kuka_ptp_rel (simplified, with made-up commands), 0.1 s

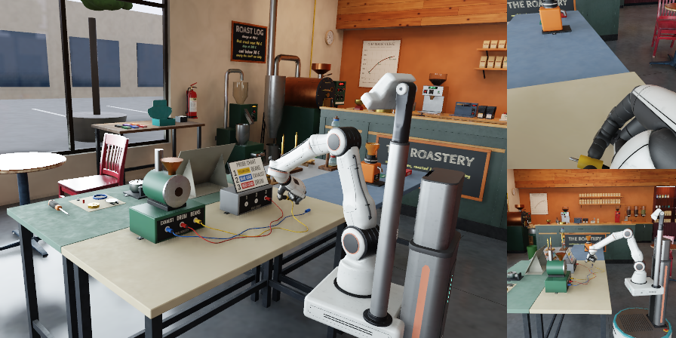R joints 22 15 107 -75 62 136, 578 -389 75, 47 -32 -82, -60 -80 -3, 0, tips 24 51 154, 26 82 156, 9 64 89, -14 61 80, -31 59 73. Torso joints 347. Base. Camera -329 1309 691, 53 -81 -24, -83 -56 4

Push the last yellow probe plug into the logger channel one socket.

PTP_REL {A1 -1.67, A2 -1.00, A3 1.44, A4 -0.17, A5 -2.50, A6 0.05}
GRIP(0.0)
